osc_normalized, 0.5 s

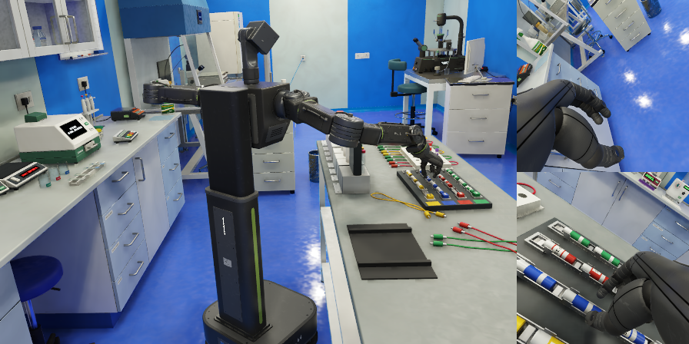R 315 -623 49, 17 14 -97, 64 -77 0, 11, tips 12 23 105, 12 56 106, 6 37 56, -8 35 49, -18 34 45. L 280 532 135, 0 1 -100, -67 -74 0, 36, tips 13 -15 105, 20 -64 105, 6 -64 105, -8 -34 55, -18 -33 50. Base. Camera -1220 -1184 614, 69 64 -32, 66 -75 -6

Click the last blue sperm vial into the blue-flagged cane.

[0.008, 0.010, 0.003, 0.000, 0.000, 0.000, 0.84, -0.001, 0.025, 0.000, 0.002, -0.019, -0.006, -0.004, 0.005, 0.026, 0.000, -0.006, 0.030, 0.000, -0.006, 0.026, 0.000, 0.000, 0.000, 0.000, 0.000, 0.000, 0.11, 0.000, 0.000, 0.000, 0.000, 0.000, 0.000, 0.000, 0.000, 0.000, 0.000, 0.000, 0.000, 0.000, 0.000, 0.000, 0.000, 0.000, 0.000]
